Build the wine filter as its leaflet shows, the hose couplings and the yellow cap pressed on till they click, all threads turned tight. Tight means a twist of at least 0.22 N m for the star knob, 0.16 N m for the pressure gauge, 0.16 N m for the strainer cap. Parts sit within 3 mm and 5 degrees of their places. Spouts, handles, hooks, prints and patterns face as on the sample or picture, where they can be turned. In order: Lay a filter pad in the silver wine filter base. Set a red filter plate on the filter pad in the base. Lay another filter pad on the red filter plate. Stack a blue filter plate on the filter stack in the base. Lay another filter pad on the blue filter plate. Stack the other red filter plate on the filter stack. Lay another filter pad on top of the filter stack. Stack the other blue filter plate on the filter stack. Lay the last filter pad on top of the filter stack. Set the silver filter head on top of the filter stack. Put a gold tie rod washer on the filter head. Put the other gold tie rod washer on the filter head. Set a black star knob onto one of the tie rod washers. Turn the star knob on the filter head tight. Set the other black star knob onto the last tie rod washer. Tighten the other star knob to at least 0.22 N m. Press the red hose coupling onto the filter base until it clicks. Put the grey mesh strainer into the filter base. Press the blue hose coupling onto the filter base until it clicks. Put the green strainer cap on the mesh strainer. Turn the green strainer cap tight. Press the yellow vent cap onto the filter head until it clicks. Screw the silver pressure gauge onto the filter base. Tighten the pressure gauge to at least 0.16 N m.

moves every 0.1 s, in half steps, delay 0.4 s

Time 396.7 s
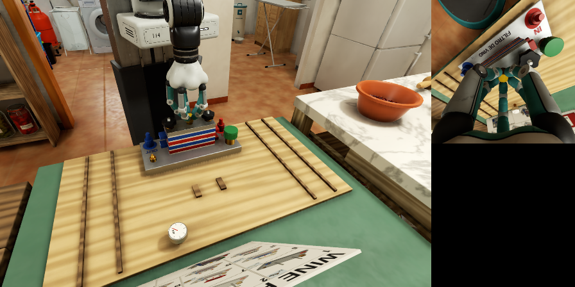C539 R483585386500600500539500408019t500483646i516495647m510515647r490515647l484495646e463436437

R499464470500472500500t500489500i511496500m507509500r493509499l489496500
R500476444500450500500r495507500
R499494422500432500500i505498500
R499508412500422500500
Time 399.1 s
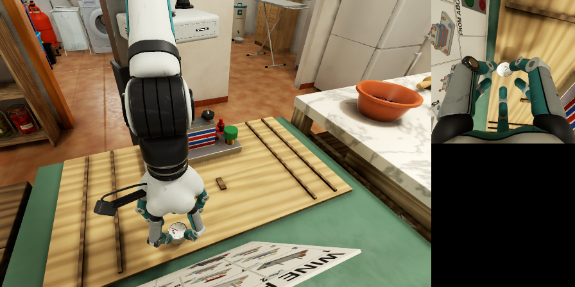C539 R483599310499600500538501593048t500468646i530490646m519526647r481526647l469490646e465484396

hold
R500496504
hold
R500498502
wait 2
R500502504500498498500
R498508506502496498500
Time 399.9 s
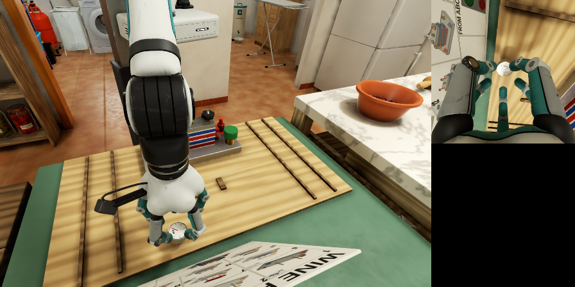C539 R483599310499600499538501593048t500468646i530490646m519526647r481526647l469490646e465484396

R496518508502494500500
R496526508500494500500
R498532506
R498532502500498500500
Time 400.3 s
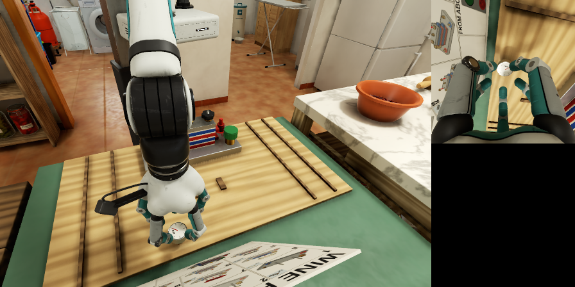C539 R484600310500600500537500593048t500468646i530490646m519526647r481526647l469490646e465484396

R500524502
R500514502
hold
hold
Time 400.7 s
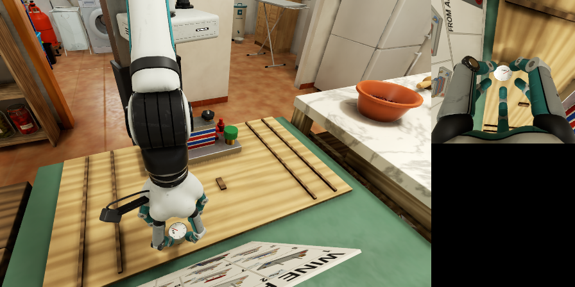C539 R483605311500600500534500594048t500468646i530490646m519526647r481526647l470490646e465487395

hold
Rt500503500i497501500m498497500r502497500l503501500
Rt500504500i496501500m497496500r503496500l504501500
Rt500504500i496501500m497496500r503496500l504501500
